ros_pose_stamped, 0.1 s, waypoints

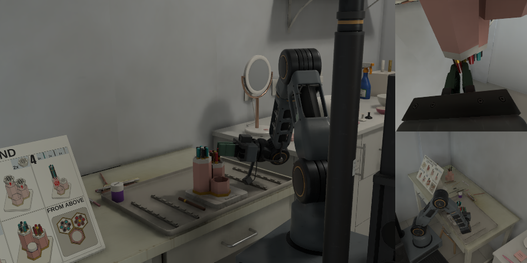R 431 -72 144, 60 79 12, -80 60 0, 9. Base. Camera -386 956 537, 65 -72 -25, -75 -66 -2
pose: {position: {x: 0.4311, y: -0.0720, z: 0.1442}, orientation: {x: -0.296, y: 0.593, z: 0.335, w: 0.670}}
gripper: {position: 0.0088}
base: {forward: 0.0000, left: 0.0000, turn_left: 0.000}

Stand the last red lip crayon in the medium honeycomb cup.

pose: {position: {x: 0.4311, y: -0.0720, z: 0.1392}, orientation: {x: -0.297, y: 0.594, z: 0.334, w: 0.669}}
gripper: {position: 0.0065}
base: {forward: -0.0002, left: 0.0000, turn_left: 0.000}
